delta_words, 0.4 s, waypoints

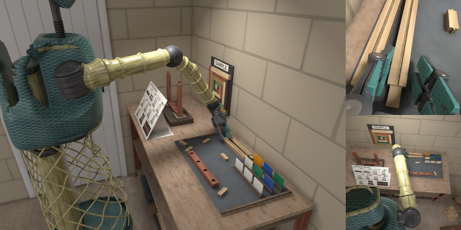R 317 826 1333, 27 71 -65, -95 6 -32, 38. Base. Camera 1670, -1 44 90, 100 2 0

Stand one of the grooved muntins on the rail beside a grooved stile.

R right 1 down 3 tipnear 1 tipleft 3 B500500500
